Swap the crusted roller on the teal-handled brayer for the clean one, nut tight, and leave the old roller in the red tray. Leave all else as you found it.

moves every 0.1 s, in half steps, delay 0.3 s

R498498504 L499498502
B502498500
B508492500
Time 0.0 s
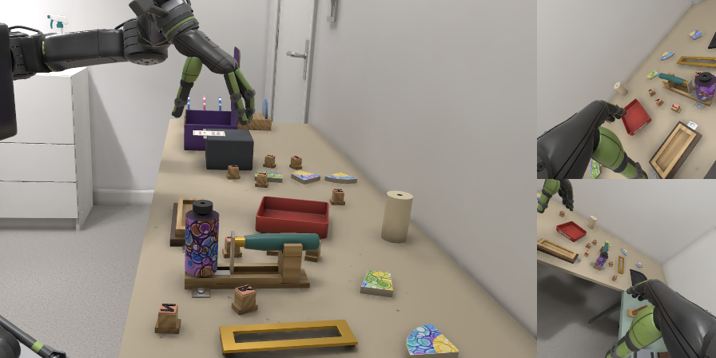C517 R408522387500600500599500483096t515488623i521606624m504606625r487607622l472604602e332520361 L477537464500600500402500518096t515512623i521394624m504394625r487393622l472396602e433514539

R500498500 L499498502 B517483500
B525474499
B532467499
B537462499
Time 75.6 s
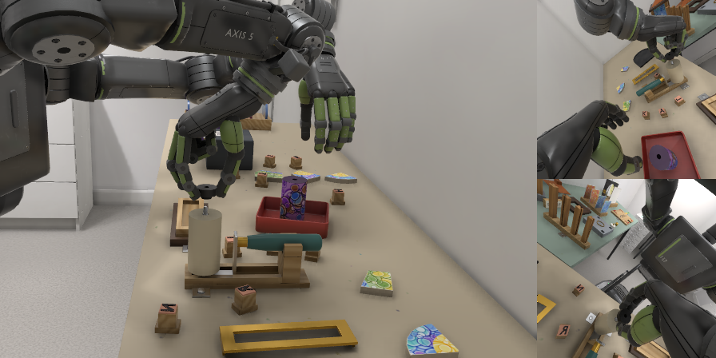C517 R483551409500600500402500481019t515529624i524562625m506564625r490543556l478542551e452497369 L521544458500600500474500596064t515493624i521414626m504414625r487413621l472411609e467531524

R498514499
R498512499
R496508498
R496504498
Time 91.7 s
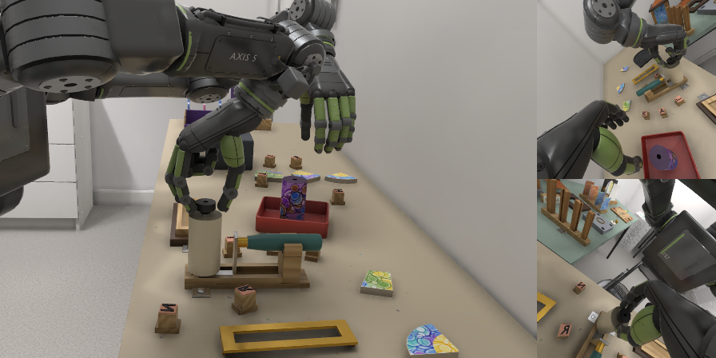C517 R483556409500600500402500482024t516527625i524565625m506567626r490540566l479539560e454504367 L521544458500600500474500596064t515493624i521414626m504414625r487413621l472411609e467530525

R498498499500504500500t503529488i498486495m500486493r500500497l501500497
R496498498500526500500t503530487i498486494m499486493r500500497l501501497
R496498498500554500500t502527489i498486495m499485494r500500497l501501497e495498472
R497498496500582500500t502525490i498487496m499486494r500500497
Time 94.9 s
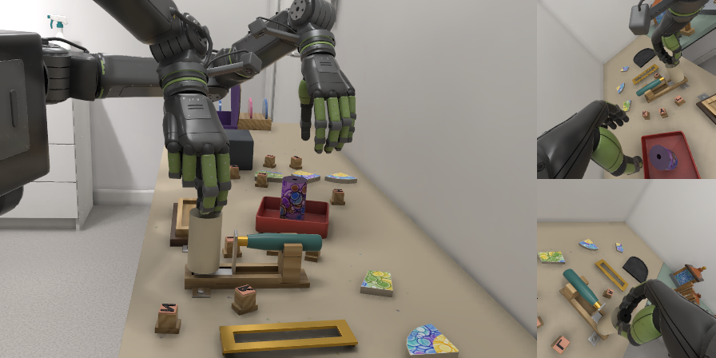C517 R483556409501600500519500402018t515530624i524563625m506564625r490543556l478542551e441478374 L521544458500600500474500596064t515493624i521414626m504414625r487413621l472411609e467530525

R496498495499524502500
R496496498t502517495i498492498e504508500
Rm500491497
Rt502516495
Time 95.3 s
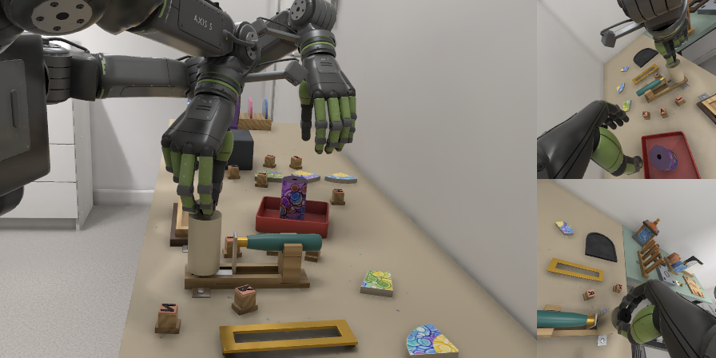C517 R483556409500600500470500405018t516531624i524562625m506564625r490543556l478542551e449490373 L521544458500600500474500596064t515493624i521414626m504414625r487413621l472411609e467530525

Ri499493498
Rt502514496m500492497
Rt501507498i499497499m500496498
R498496499501496498500t500501500i499500500m499500500e503508495
R496496498500484500500t500498500i500502500m500502500e506514489
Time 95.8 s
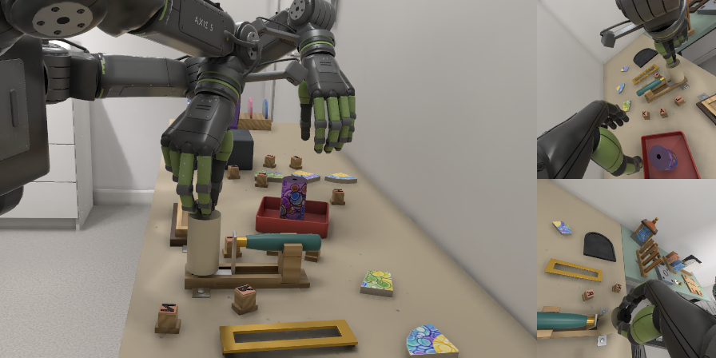C517 R483556409500600500470500405018t516531624i524563625m506564626r490543556l478542551e449491373 L521544458500600500474500596064t515493624i521414626m504414625r487413621l472411609e467530525

R496498498500464500500t500496500i500504500m500504500
R498498499501438498500t500493500i500507500m500507500r500499502l500499501e480464491
R498496499501412498500t499494500m500505500r500497503l500500503e465440485
R495496497500396500500r500498506l500499503
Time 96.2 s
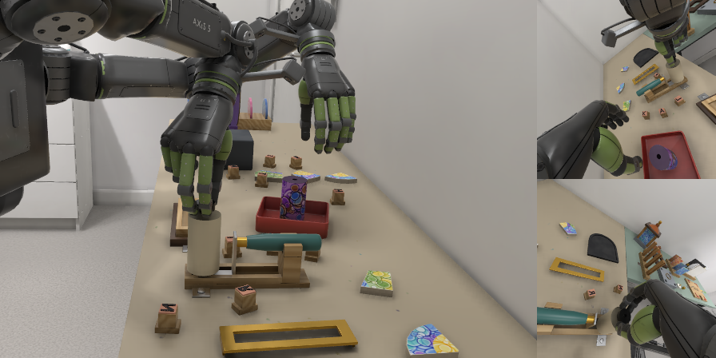C517 R483556409500600500483500401023t516528624i524565625m506567626r490543556l478542551e450492371 L521544458500600500474500596064t515493624i521414626m504414625r487413621l472411609e467530525

R495498497499390502500r500499504l501498506
R496500498500390500500r500500503
R498498499500390500500r500500502l500500503 L499498497
R496498498500390500500r500500502l500500502
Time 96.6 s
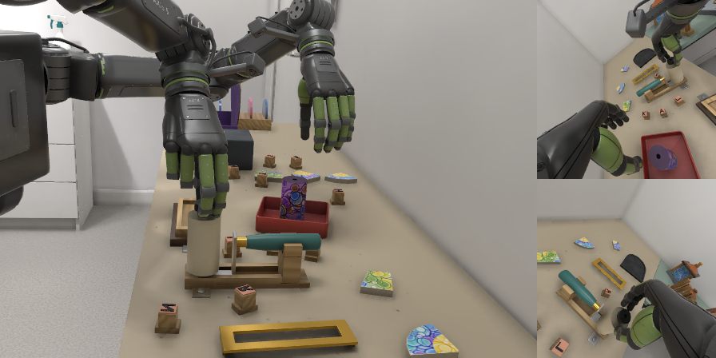C517 R482556409500600500553500415034t515522624i523571626m506571626r490540561l478540555e443484362 L521543459500600500474500596064t515493624i521414626m504414625r487413621l472411609e467530525

R496498498500390500500r500500502e467532393
R496500498502392501500r500500502
R497498496502396501500r500500502e465546410
R499498497500402500500
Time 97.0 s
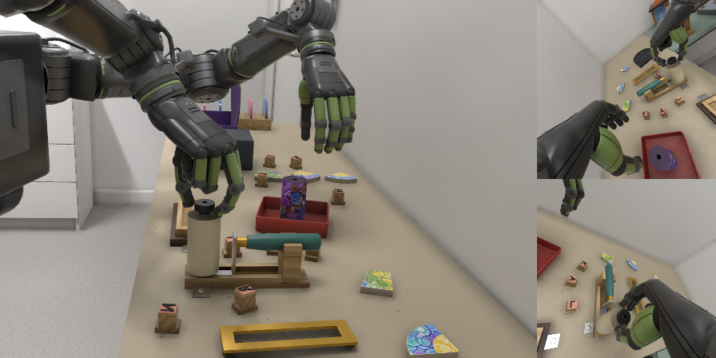C517 R482556409500600500598500482035t515522624i523571626m506571626r490540564l478540559e438488341 L521544458500600500474500596064t515493624i521414626m504414625r487413621l472411609e467530525

R499498497501410498500r500500501
R499500497503418499500
R501500498502422501500
R501498498500420500500e515570485
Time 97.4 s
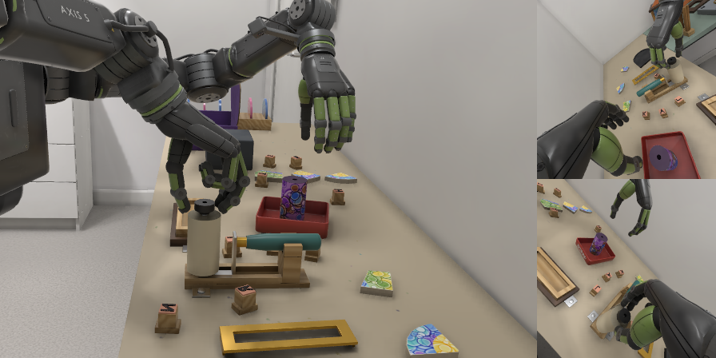C517 R482556409500600499585500552035t515522624i523571626m506571626r490540566l478539559e432498325 L521543458500600500474500596064t515493624i521414626m504414625r487413621l472411609e467530525

R500498500500420500500e530594498
R498500499500412500500e542606516
R498500499500398500500
R498500499500390500500
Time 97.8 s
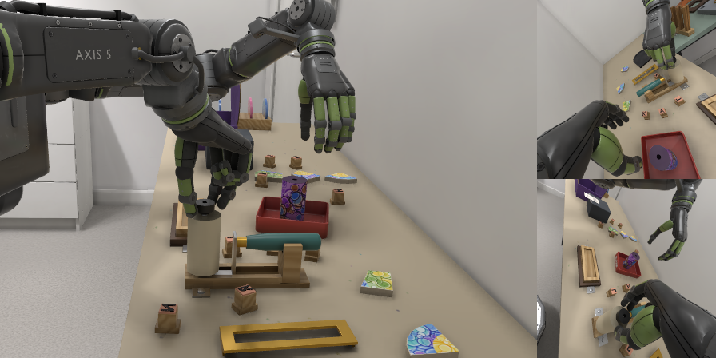C517 R482556408499600500542500591035t515522624i523571626m506571626r490540566l478539559e434513322 L521544458500600500474500596064t515493624i521414626m504414625r487413621l472411609e467530525

R499498502501388498500
R499498502501388498500e557498588
R498498499498388499500
R498498499499388497500e543472596
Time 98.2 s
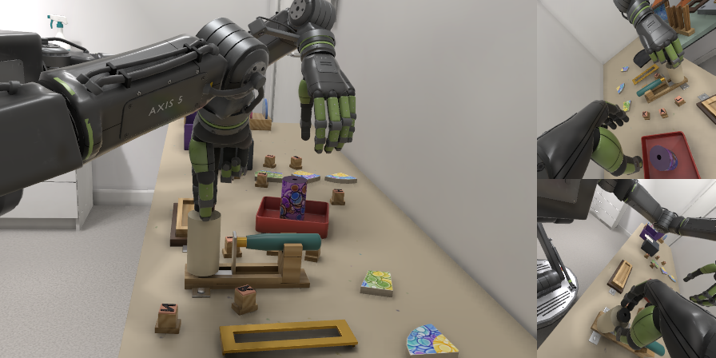C517 R483556408499600500465499594035t515522624i523571626m506571626r490540566l478539559e445525333 L521543458500600500474500596064t515493624i521414626m504414625r487413621l472411609e467530525

R497500501498388499500e532446597
R498496499498392499500e518424592
R499494497499396497500e503406586
R500496496499420497500e494416570
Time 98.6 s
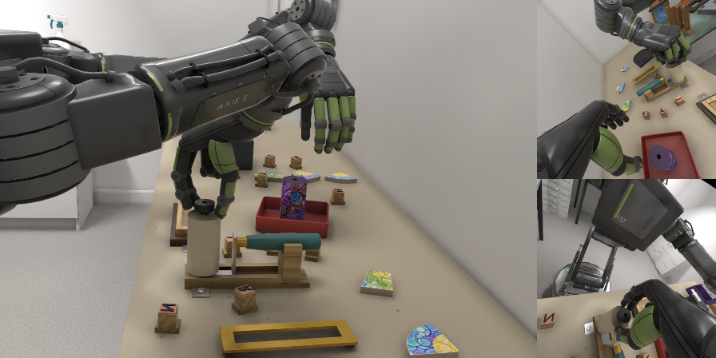C517 R483556409499600501407499537035t515522624i523571626m506571626r490540566l478539559e454519353 L521544458500600500474500596064t515493624i521414626m504414625r487413621l472411609e467530525

R500496496498462499500
hold
hold
hold
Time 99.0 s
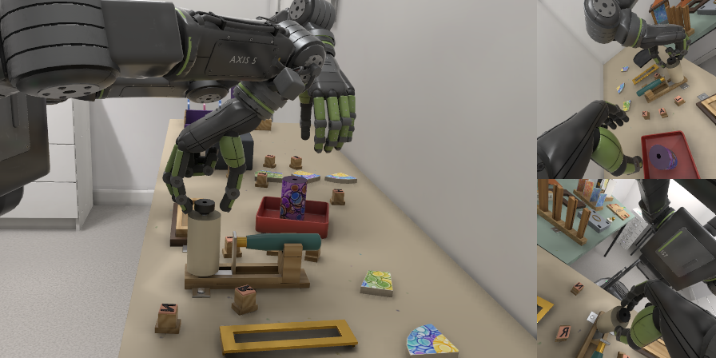C517 R483556409500600500402500482035t515522624i523571626m506571626r490540566l478539559e454504366 L521543459500600500474500596064t515493624i521414626m504414625r487413621l472411609e467530525

hold
hold
R496498503
hold
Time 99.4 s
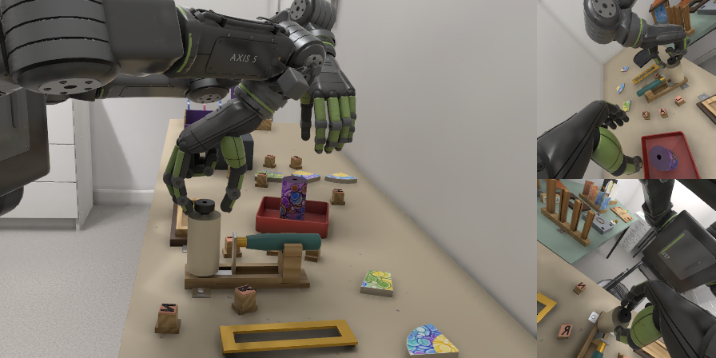C517 R483556409500600500402500482035t515522624i523571626m506571626r490540566l478539559e454504366 L521544458500600500474500596064t515493624i521414626m504414625r487413621l472411609e467530525

hold
hold
R497500496501498498500t500505500i500495500m500494500
R496500495
R496498495500498500500t500505500i500494500m500494500
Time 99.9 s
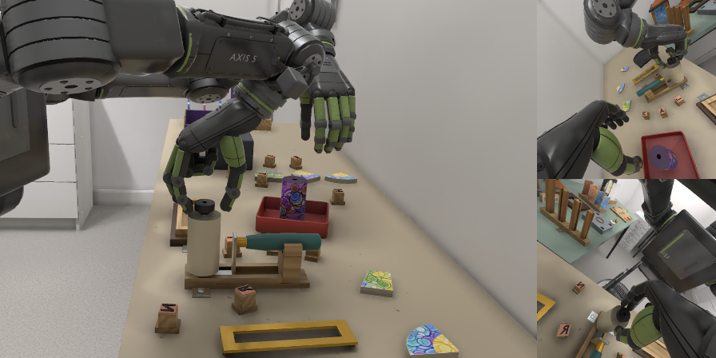C517 R483556409500600500402500482035t515522624i523571626m506571626r490540566l478539559e454504367 L521544458500600500474500596064t515493624i521414626m504414625r487413621l472411609e467530525

Rt500505500i500495500m500495500
R498498499500498500500t500504500
R498498499500504500500t500502499i500498499m500498499
R498498499500528500500t501512497i499493498m500494497r500500498l501500499
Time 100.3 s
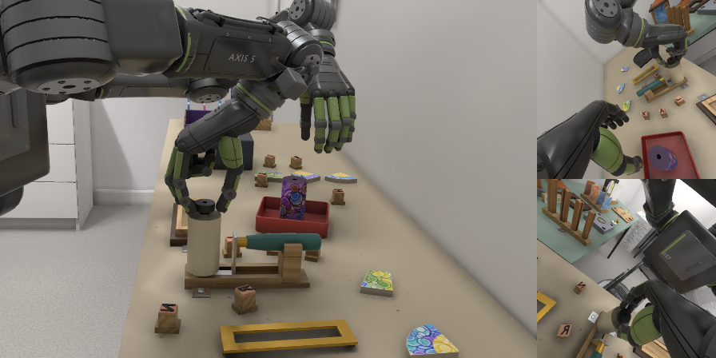C517 R482556409500600500402500481023t515528624i523565626m506565626r490540566l478539559e454504366 L521543458500600500474500596064t515493624i521414626m504414625r487413621l472411609e467530525

R498500499500556500500t502521493i499489496m500490495r500500497l501500497e494500469
R497500496501582498500t503523492i498489496m500489495
R497498496501600498500i498489496r500500497
R497498496502608501500i498488497m499488496r500500497l500500498e474518406
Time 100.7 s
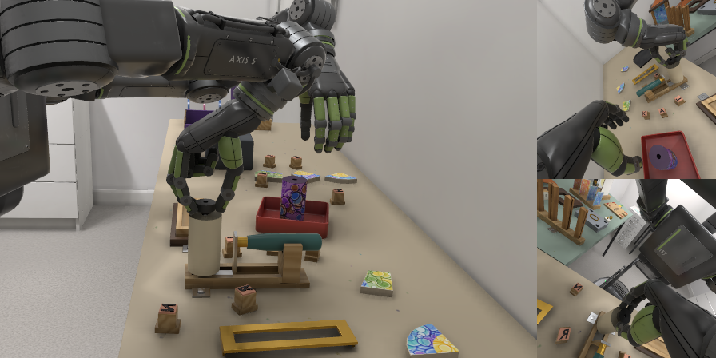C517 R483556409500600500400500501019t514530624i524564625m506563625r490540564l479539558e453504363 L521544459500600500474500596064t515493624i521414626m504414625r487413621l472411609e467530525

R496498498502612501500l500500498e466532395
R496498498501612498500r500500497l500501498
R496498498501612498500t503519494m500490496l501501498
R496498498501612498500t503516495i498490497m500491496r500501497l500501498e437468427
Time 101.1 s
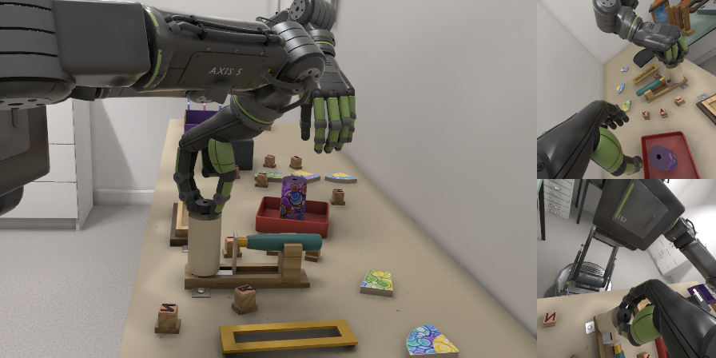C517 R482556409500600499430500571018t514531624i524564626m506563625r490540561l479540555e448507344 L521544458500600500474500596064t515493624i521414626m504414625r487413621l472411609e467530525

R496498498501610498500t503514496i498492497m500493497l500501498
R496498498501602498500t503512497i498493498e440430472
R496498498501592498500t502511497m500495498r500501499l500501498
R496496500501586498500e451394532
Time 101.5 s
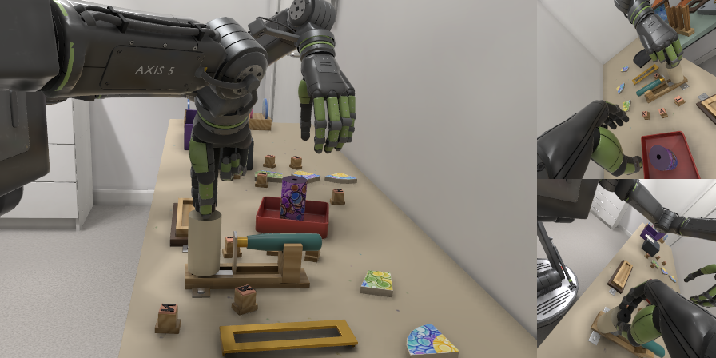C517 R482556408500600499505501600018t515530624i524563626m506563625r490540558l479541552e435501328 L521544458500600500474500596064t515493624i521414626m504414625r487413621l472411609e467530525

R496496503501580498500i499493498r500501499
R496496503500578500500r499501499e451364615
R497496501500570500500
R496494498498558499500
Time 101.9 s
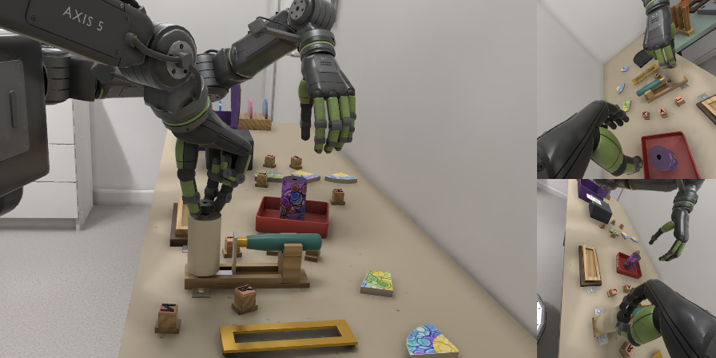C517 R482556409500600500565500576019t515530624i523564626m506563625r490541557l478542551e425479333 L521544458500600500474500596064t515493624i521414626m504414625r487413621l472411609e467530525

R496494498500552500500t502513497i499492498m500494498r500501500e468444610
R498496499500550500500e480472574
R499498497500556500500e490486556
R498498499500578500500e506498544
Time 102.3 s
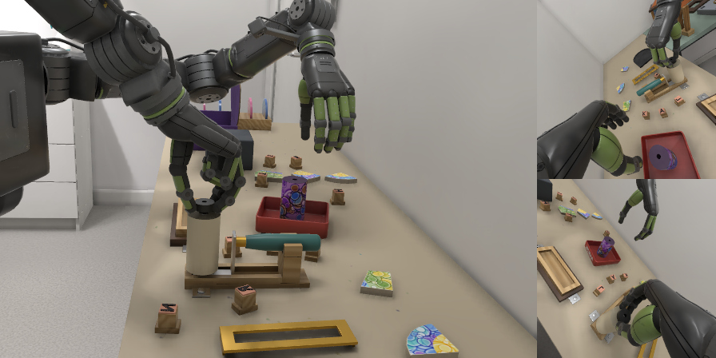C517 R482556409499600500592501540019t515530624i524564626m506563625r490542556l478542551e415459361 L521543459500600500474500596064t515493624i521414626m504414625r487413621l472411609e467530525

R499496502501600498500t502510497i499494498m500495498e529510530
R499496502501610498500t502509497m500496498e552526522
R500498500500612500500t502508498i499495499e570542518
R498500499502612501500e581558514
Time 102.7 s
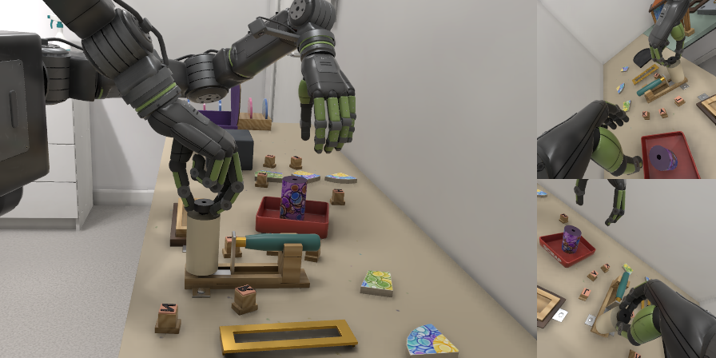C517 R482556409500600500599500485019t515529624i524564626m506563626r490543556l478542551e416458371 L521543458500600500474500596064t515493624i521414626m504414625r487413621l472411609e467530525

R498500499502612501500t502512497i499493498m500495498e586570510
R496498498502612501500t502513496e588584505
R496500500499612502500t502512497e586594501
R496500498499612502500e579602497
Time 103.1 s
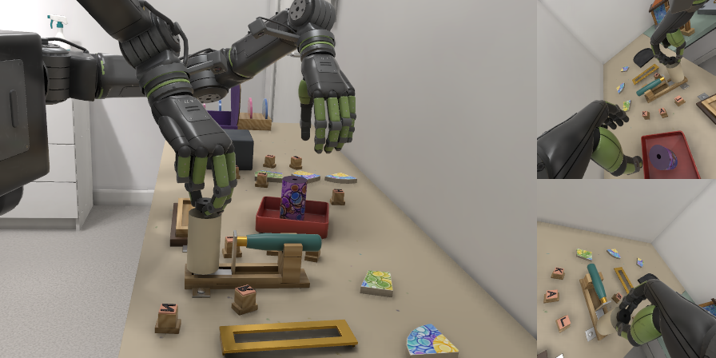C517 R482556409501600500556500417019t515529624i524563626m506563625r490543556l478542551e432469374 L521544458500600500474500596064t515493624i521414626m504414625r487413621l472411609e467530525

R496500498500600500500e561596492
R497500496500560500500
R497498496500522500500
hold
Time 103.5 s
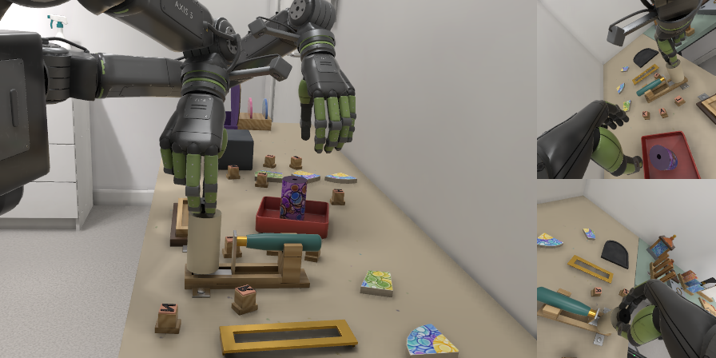C517 R482556410500600500479500402019t515529624i524563626m506563625r490543556l478542551e448489373 L521544458500600500474500596064t515493624i521414626m504414625r487413621l472411609e467530525

hold
hold
hold
R497496496
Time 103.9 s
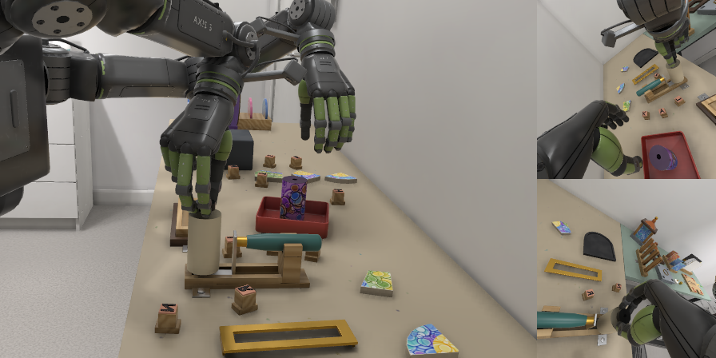C517 R482556409500600500470500405019t515529624i524563626m506563625r490543556l478542551e449491373 L521543458500600500474500596064t515493624i521414626m504414625r487413621l472411609e467530525

R498496495
hold
hold
hold
R498498499500498500500t501505499i499497499m500498499e505510498
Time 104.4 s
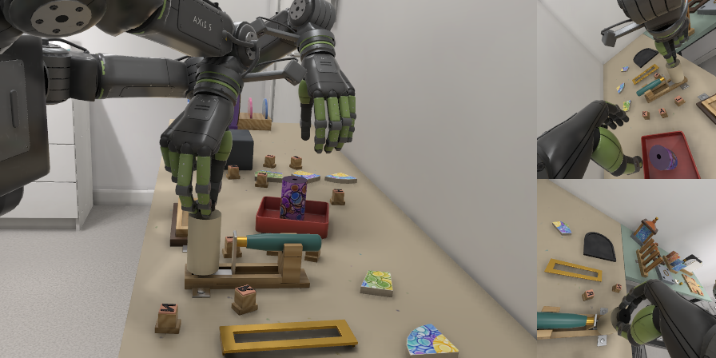C517 R482556409500600500470500405019t515529624i524563626m506563625r490543556l478542551e449491373 L521544458500600500474500596064t515493624i521414626m504414625r487413621l472411609e467530525

R498498499500492500500t500499500i500501500m500501500e507516490
R496498498500474500500t500498500i500502500m500502500
R496496498500452500500t500496500i500504500m500504500e488476493
R497496501500424500500t500493500i500508500m500508500r500499502l500499502e471450491
R496496498500402500500t500495500i500506500m500508500r500497504l500499503
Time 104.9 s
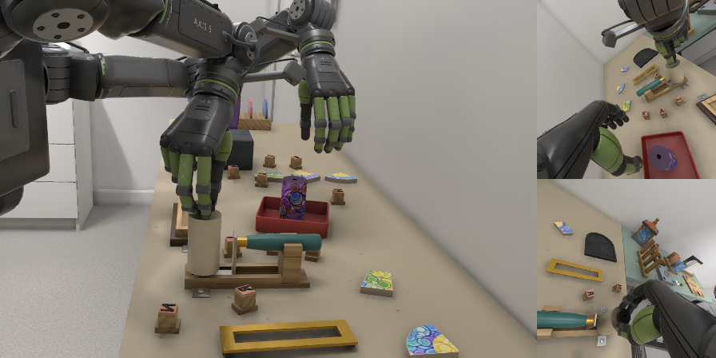C517 R482556409500600500475500403022t515528624i524565626m506564625r490543556l478542551e450492371 L521544458500600500474500596064t515493624i521414626m504414625r487413621l472411609e467530525

R496498498500392500500m500504500r500498506l501498506
R497500496502390501500r500499504l500499503
R497500496502390501500
R496498498500390500500r500500502l500500502
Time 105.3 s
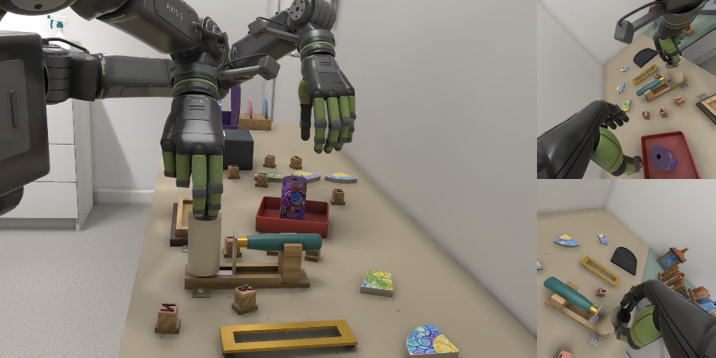C517 R482556409500600500535500406035t515522624i524572626m506572625r490541559l478541553e444485364 L521543459500600500474500596064t515493624i521414626m504414625r487413621l472411609e467530525

R496498500500390500500e468522400
R496498500500390500500r500500502
R497498496500394500500t500501500r500500502l500500502e463542405
R498500495500398500500r500500502
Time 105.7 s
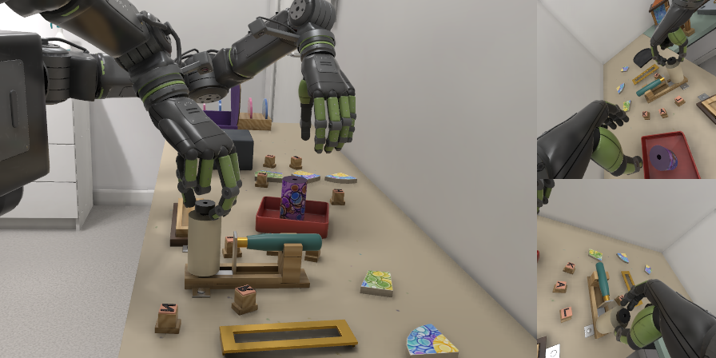C517 R482556409500600500593500462035t515522624i524572626m506572625r490540563l478540556e439487343 L521544458500600500474500596064t515493624i521414626m504414625r487413621l472411609e467530525

R499500497502406501500
R501500498503416499500r500500501l501500501
R501498498503420499500l501499501
R501498498500422500500
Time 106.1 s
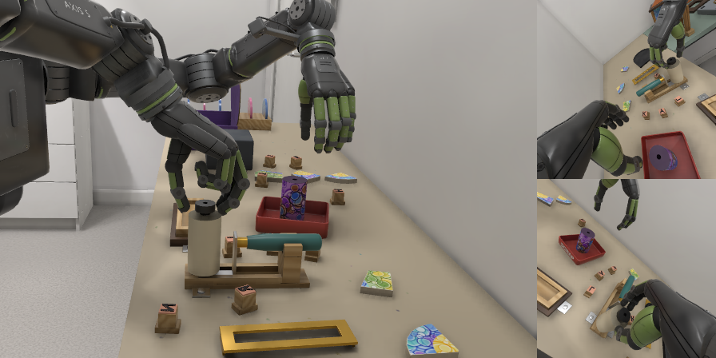C517 R482556408500600499592501538035t515522624i524572626m506572625r490540565l478540559e432497326 L521543458500600500474500596064t515493624i521414626m504414625r487413621l472411609e467530525

R500498500500422500500e523582492
R498500499500418500500
R497502496500408500500
R498498499500400500500
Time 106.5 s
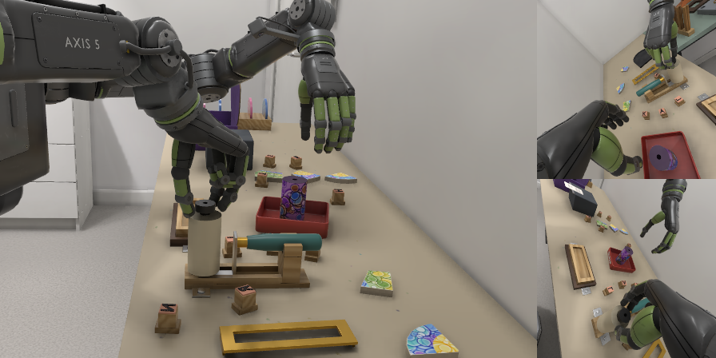C517 R482556408500600500555500584034t515523624i524572626m506572625r490540566l479539560e433510322 L521543458500600500474500596064t515493624i521414626m504414625r487413621l472411609e467530525

R499500502500394500500
R499500502500390500500
R500498500500388500500e556506590
R498498499499388497500
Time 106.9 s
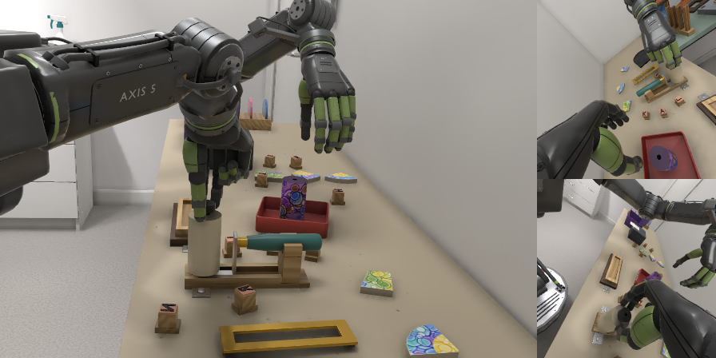C517 R482556408499600500489500599034t515523624i524572626m506572625r490540566l479539560e443521330 L521543458500600500474500596064t515493624i521414626m504414625r487413621l472411609e467530525

R498498499499388497500e542480598
R498500499498390499500e530452596
R498496499498394499500e514426587
R498494499498402499500e502408585
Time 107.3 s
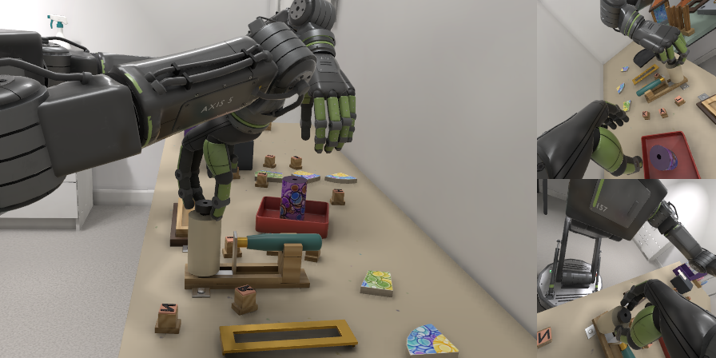C517 R482556408500600501419499559034t515523624i524572626m506572625r490540566l479539560e453521349 L521544458500600500474500596064t515493624i521414626m504414625r487413621l472411609e467530525

R499496497498432499500e494428561
hold
R500500496501494498500
hold
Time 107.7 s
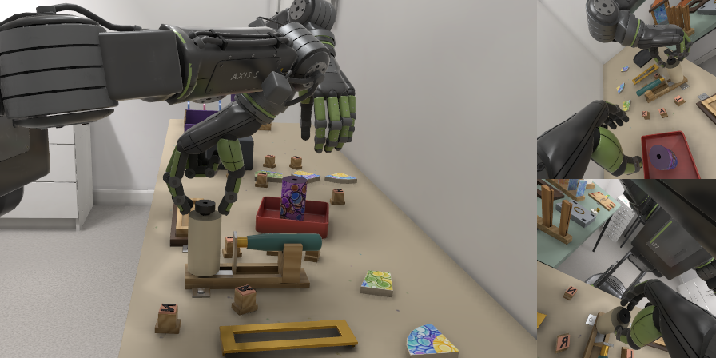C517 R482556409499600500401499488034t515523624i524572626m506572625r490540566l479539560e454505365 L521543459500600500474500596064t515493624i521414626m504414625r487413621l472411609e467530525

Rt500502500i500496500m501497500
Rt500505500i500494500m501490500
Ri500494500m500495500
R498496499500498500500t500504500i500493500m500494500
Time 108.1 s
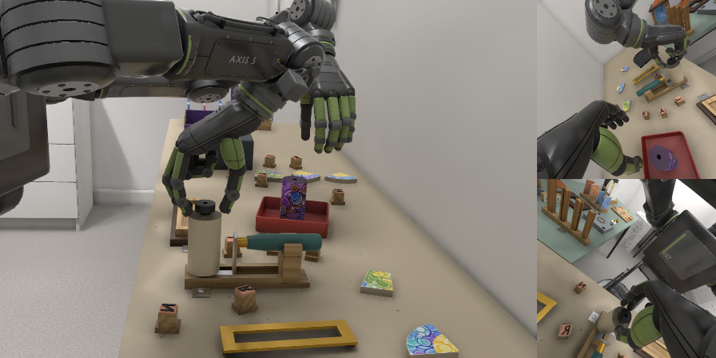C517 R483556408500600500402500482034t515523624i524572626m506572625r490540566l479539560e454504365 L521544458500600500474500596064t515493624i521414626m504414625r487413621l472411609e467530525

Rt500504500m500499500
R498498499500498500500t500504500
Rt500503499i499497499m500497499
R498498499500518500500t501517495i498490497m499490496r500500498l500500498e497496496
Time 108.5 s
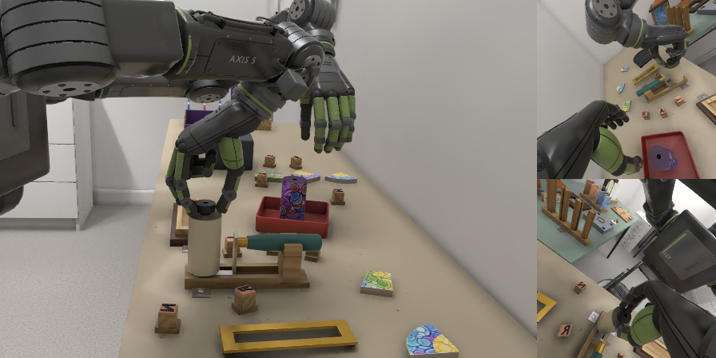C517 R483556408500600500402500481022t515527624i524564626m506565626r490540566l479539560e454504366 L521543458500600500474500596064t515493624i521414626m504414625r487413621l472411609e467530525

R497500496500546500500t503528489i497484494m499484493r500500497l501500497
R497498496501574498500t503527490e491498454
R497498496501590498500t504525491i498487495r500500497l501501497
R497498496500598500500t504523492i498488496m499487494r500500497
